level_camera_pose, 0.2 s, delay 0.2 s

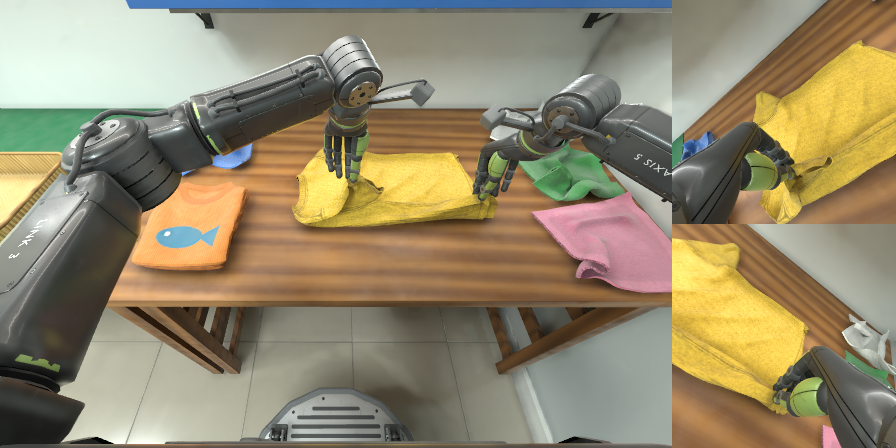R 297 419 414, -7 96 -25, -1 25 97, 0, tips 16 41 125, 22 53 127, 2 47 125, -13 47 122, -28 49 110. L 33 384 431, 0 97 -26, 0 -26 -97, 0, tips 16 -42 125, 21 -55 127, 6 -50 126, -12 -47 121, -28 -49 110. Base. Head 0 52. Camera 488, 0 78 62, 100 0 0
R574605354493596475499525597000t500500500i500500500m500500500r500500500l500500500 L508596358500597474500474403000t500500500i500500500m500500500r500500500l500500500 B500500500 E500500

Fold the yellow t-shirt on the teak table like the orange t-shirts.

R574607358494595470499530595000t506543474i497474487m503490493 L508603367500595469501469405000t505456474i497528486m498512493 E501500
